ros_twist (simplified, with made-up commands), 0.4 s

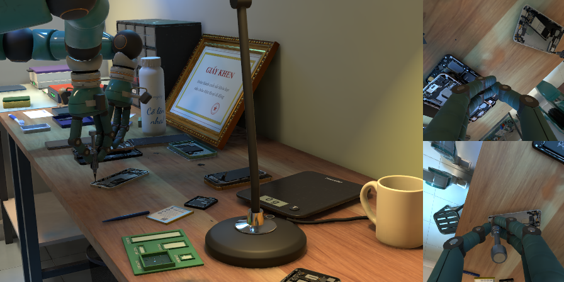R 468 -80 65, 0 -1 -100, 90 44 0, 4, tips 0 -10 144, 12 10 146, -12 11 146. L 552 70 52, -28 -13 -95, -70 -65 29, 0, tips 0 5 145, 12 -3 147, -12 -5 146. Base. Camera 172 -1256 391, 43 87 -25, 90 -45 -2

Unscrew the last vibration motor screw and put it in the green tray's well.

right_twist: {linear: {x: 0.000, y: -0.001, z: 0.009}, angular: {x: 0.00, y: 0.00, z: 0.00}}
right_gripper: {position: 0.000}
right_thumb: {thumb_x: 0.000, thumb_y: 0.000, thumb_z: 0.000}
right_index: {index_x: 0.000, index_y: 0.000, index_z: 0.000}
right_middle: {middle_x: 0.000, middle_y: 0.000, middle_z: 0.000}
left_twist: {linear: {x: 0.000, y: 0.000, z: 0.000}, angular: {x: 0.00, y: 0.00, z: 0.00}}
left_gripper: {position: 0.000}
left_thumb: {thumb_x: 0.000, thumb_y: 0.000, thumb_z: 0.000}
left_index: {index_x: 0.000, index_y: 0.000, index_z: 0.000}
left_middle: {middle_x: 0.000, middle_y: 0.000, middle_z: 0.000}
cmd_vel: {linear: {x: 0.000, y: 0.000}, angular: {z: 0.000}}
